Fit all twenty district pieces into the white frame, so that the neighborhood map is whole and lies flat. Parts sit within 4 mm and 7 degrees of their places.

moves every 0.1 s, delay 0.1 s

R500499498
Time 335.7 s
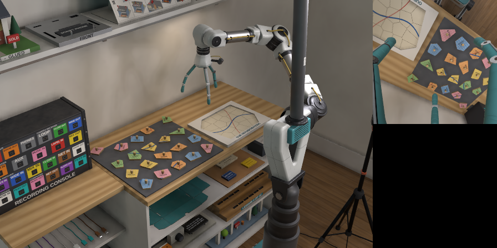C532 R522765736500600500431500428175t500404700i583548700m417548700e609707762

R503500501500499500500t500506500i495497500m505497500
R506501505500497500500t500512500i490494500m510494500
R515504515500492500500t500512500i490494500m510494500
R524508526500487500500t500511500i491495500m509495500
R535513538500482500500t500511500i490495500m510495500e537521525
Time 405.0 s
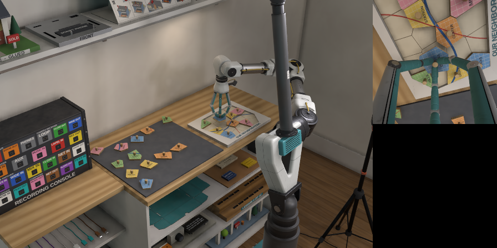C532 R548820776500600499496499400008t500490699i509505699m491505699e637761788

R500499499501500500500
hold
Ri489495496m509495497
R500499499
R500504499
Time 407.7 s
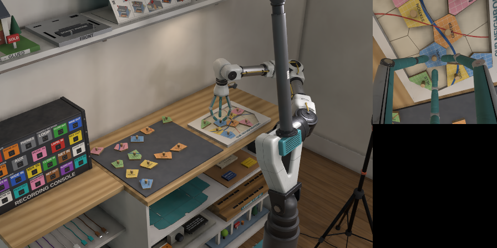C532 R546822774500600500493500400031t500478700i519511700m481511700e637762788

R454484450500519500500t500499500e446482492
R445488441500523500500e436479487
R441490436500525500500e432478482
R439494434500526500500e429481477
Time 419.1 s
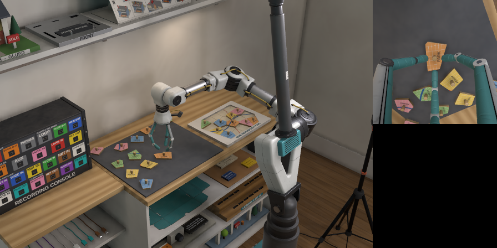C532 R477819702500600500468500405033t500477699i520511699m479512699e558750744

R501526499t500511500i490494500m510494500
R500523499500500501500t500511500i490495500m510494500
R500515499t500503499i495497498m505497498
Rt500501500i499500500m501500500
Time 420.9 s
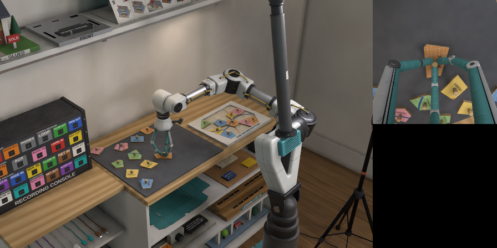C532 R477828702499600500468500405008t500490699i509505699m491505699e558755747

R511481511500497500500e511489510
R520475520499494500500e519489520
R532475534499491500500e532490534
R543479545498488499500e542495544
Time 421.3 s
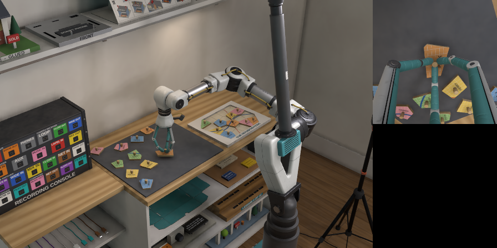C532 R479824705499600500471499404008t500490699i509505699m491505699e561752749

R550484554498486499500e551499550
R554487558498485499500e556505551
R556492560498484500500e561506549
R556495560498484500500
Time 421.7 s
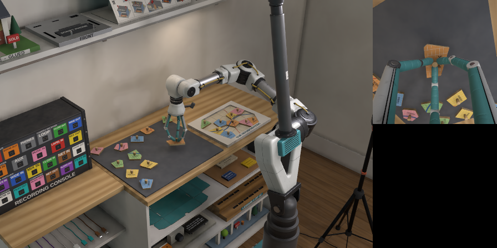C532 R494818720499600497485497401008t500490699i509505699m491505699e576751764

R556498560497484499500
R556500560497483499500
R556502560498483499500e565515531
R556503559498484500500
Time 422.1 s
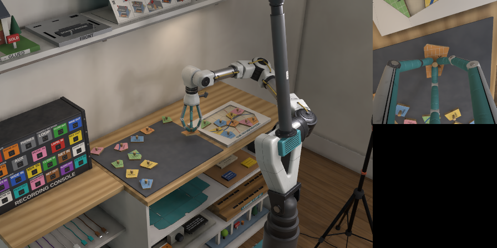C532 R512817740500600494503494400008t500490699i509505699m491505699e596755779

R552504555498485500500
R546505549498487500500
R535506537499490500500
R524505525499493500500
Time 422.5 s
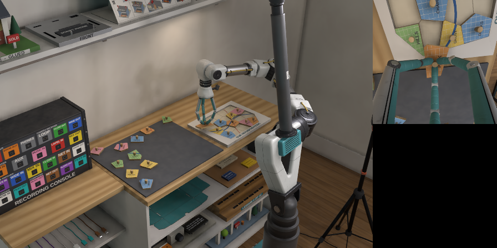C532 R529819759500600491520491402008t500490699i509505699m491505699e616760786

R514503513
hold
R502500501501499499500
Re501499500
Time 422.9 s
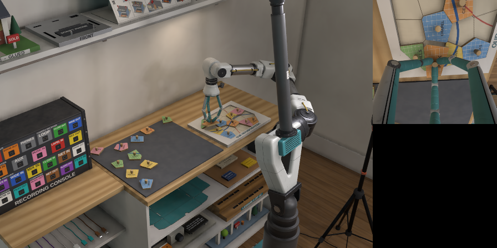C532 R535820765501600490526490404008t500490699i509505699m491505699e623763788

hold
hold
hold
R499504498
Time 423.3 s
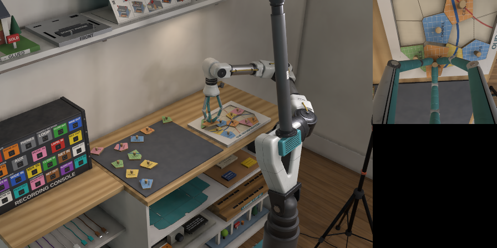C532 R535821766501600491526491404008t500490699i509505699m491505699e623762788

R499510498
R500514498
R500513499
R500509499
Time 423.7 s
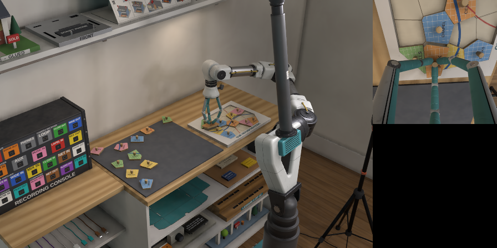C532 R535824765502600491526491404008t500490699i509505699m491505699e623763788

hold
R500501500
R501499502
R501499502
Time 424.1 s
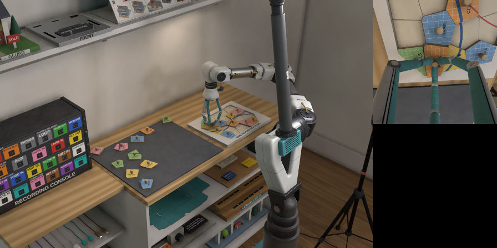C532 R535826766502600491526491404008t500490699i509505699m491505699e623764788

R501500501
R500502499
R500504498501499500500
R500504497503499501500
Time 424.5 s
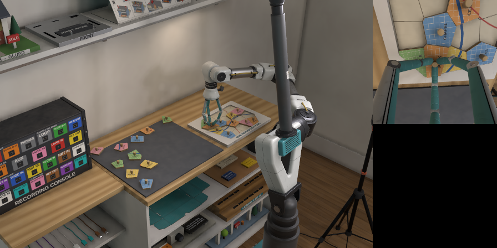C532 R535826766502600491526491404008t500490699i509505699m491505699e623765788

R500503496505499501500
R501501495507499502500
R501501495507500502500
R500500496
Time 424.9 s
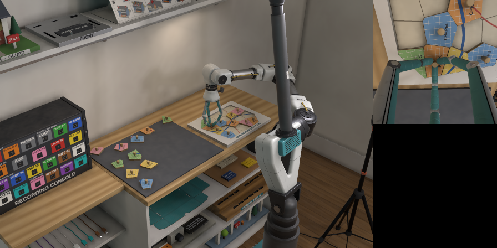C532 R535828766500600496527496404008t500490699i509505699m491505699e623765788

R500500497503500501500e502498500
R500499498
hold
hold
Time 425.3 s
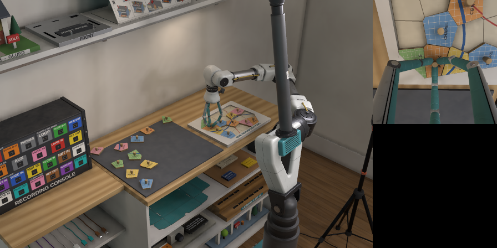C532 R535828766499600500527500404008t500489699i509505699m491505699e624764788

hold
R500500498t500504498i495497498m505498498
Rt500501500i500500501m501500500
Rt500499500i501500500m499500500
Rt500498500i501501500m499501500
R500498499t500498500i502501499m498501500
R500494499t500497500m497501500
R500487498t500492500i507504500m493504500
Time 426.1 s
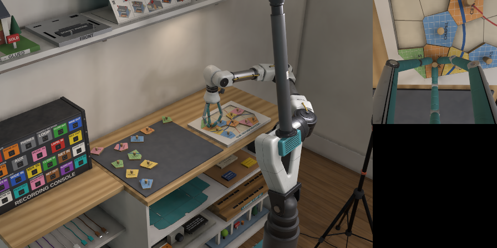C532 R535828766499600500527500404013t500487699i511506699m489506699e624764788

R499480497t500491500i508505500m492505500
R495476493
R490475488i503502500
R486478483t500499500
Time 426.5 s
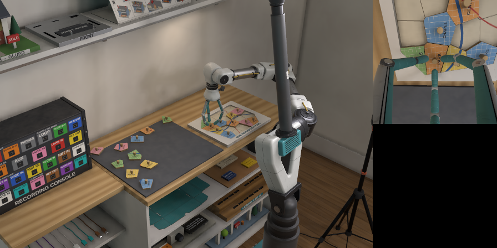C532 R535823765499600500527500404031t500478699i519511699m481511699e623762788

R483483481
R485486483
R489487486e487490495
R493490491e494493497
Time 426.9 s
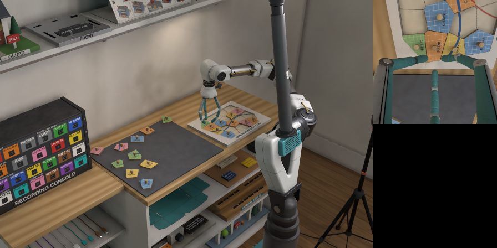C532 R530818760499600500527500404033t500477699i519512699m480511699e617759786

R497493495
hold
hold
hold
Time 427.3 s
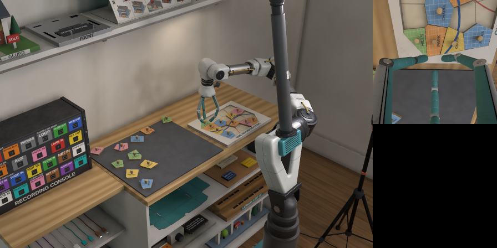C532 R528815758499600500527500404033t500477699i519512699m480511699e615757785

B500502500
B502509500
B503520500
B505531500
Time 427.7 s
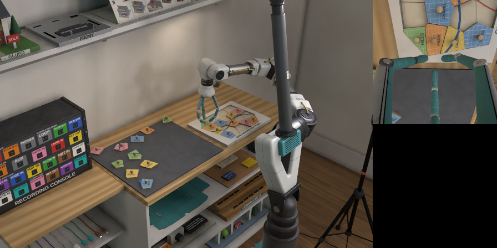C532 R527815758499600499527500404033t500477699i519512699m480511699e614757784

B506541500
B508549500
B509555500
B510559500
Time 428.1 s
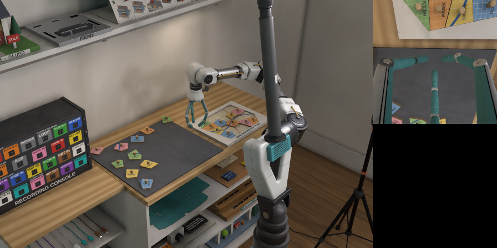C532 R511815745499600500527500404033t500477699i519512699m480511699e599756774

B511563500
B511566500
B511566500
B510565501
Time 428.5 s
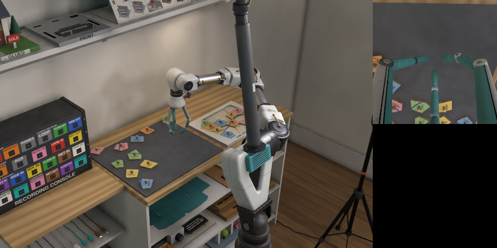C532 R488815728499600500527500404033t500477699i519512699m480511699e578756757

B510563501
B510558500
B509552500
B507545500
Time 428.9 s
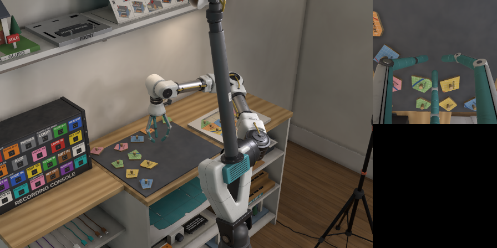C532 R467815712499600500527500404033t500477699i519512699m480511699e556756741

B506537500
B505527500
B503517500
hold
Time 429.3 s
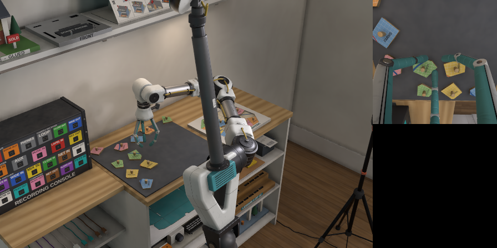C532 R455815703499600500527500404033t500477699i519512699m480511699e544757731

hold
hold
hold
hold
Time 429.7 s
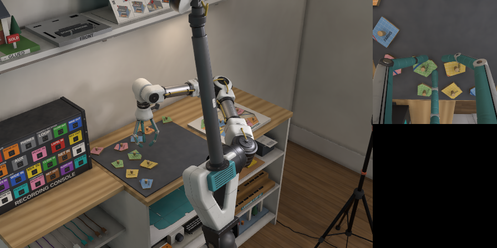C532 R455815703499600500527500404033t500477699i519512699m480511699e543757730

hold
hold
hold
R500499498
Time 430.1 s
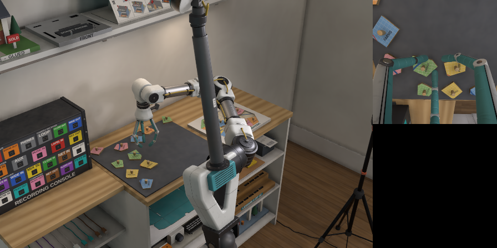C532 R455815703499600500527500404033t500477699i519512699m480511699e542757730

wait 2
R499498499500504500500
R498498499500509500500
R495498498500517500500
R492499498500526500500
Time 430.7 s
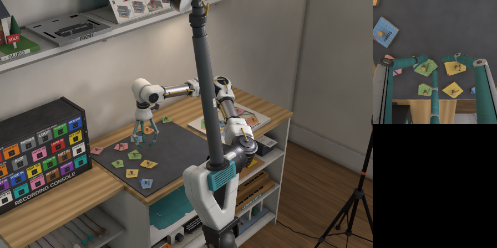C532 R455815703499600500524500403033t500477699i519512699m480511699e542756730

R490500498500535500500
R488501498500542500500e491493496
R487501498500545500500e489492495
R487502498500547500500e490492495
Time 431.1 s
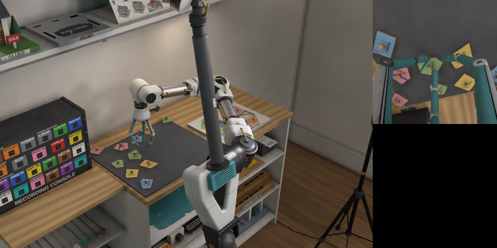C532 R452816703499600500490500400033t500477699i519512699m480511699e539755729

R487502498500547500500e490493495
R487503499500548500500e489494495
R487503499500548500500e490494495
R486504498500547500500
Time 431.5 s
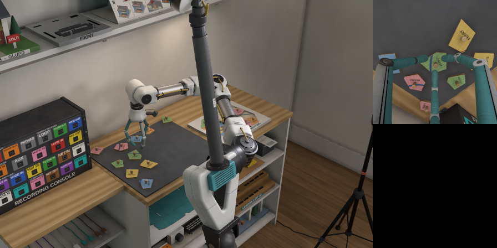C532 R448816702500600500442500418033t500477699i519512699m480511699e536752727

R488504498500544500500
R489504498500539500500
R491504498500530500500
R494503499500522500500
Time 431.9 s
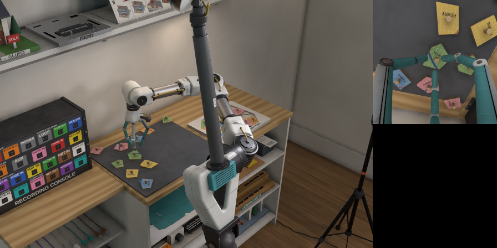C532 R444818702500600500411500455033t500477699i519512699m480511699e532750725

hold
R499500498
hold
hold
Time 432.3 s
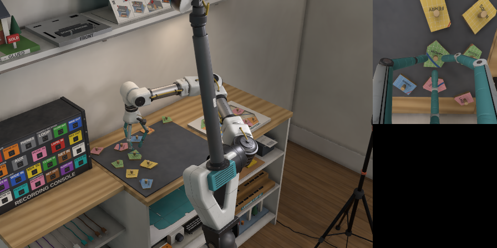C532 R442819702500600500404500473033t500477699i519512699m480511699e531750725

hold
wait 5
R500510498t500505500i496498500m505497500e500502501
R500520498t500511500i492495500m510495500e500509503
R500525498t500511500i491494500m510494500e498511503
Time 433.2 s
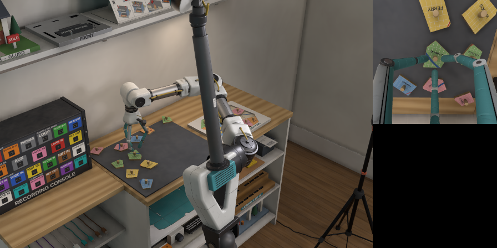C532 R442821702500600500404500473027t500480699i517510699m483510699e531750725

R500522499t500501500i499499500m502499500
R500514498t500505498i493496498m507496497
Rt500504500i497498500m503499500
Rt500503501i497499501m502499501
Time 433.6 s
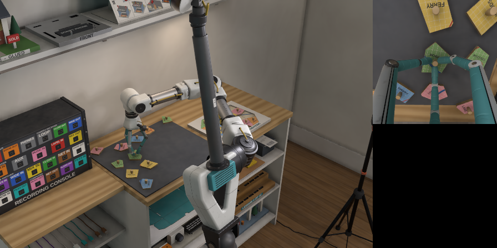C532 R442827702500600500404500473010t500488698i510506698m491505698e531753725

Rt500499500i499499500m501499500
R500500499t500504497i493496496m507495496
R500500499t500506497i491495496m509494495
Rt500508498m509495497
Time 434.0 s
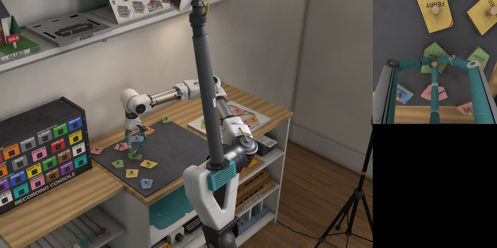C532 R442828702500600500404500473009t500488698i509505698m491505699e531753726

hold
R500498499m509495497
R502494500i492495497
R505489502
R514480508
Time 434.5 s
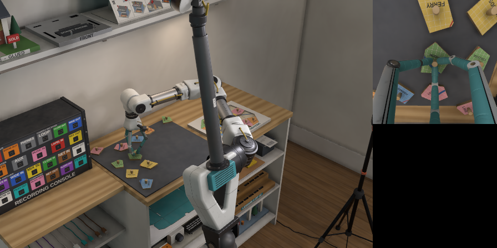C532 R442827702500600500404500473008t500489699i509506699m492505699e531753726

R526475515501499500500
R541474526501497501500
R555478534501496501500e559499512
R565485541501496500500e569504512
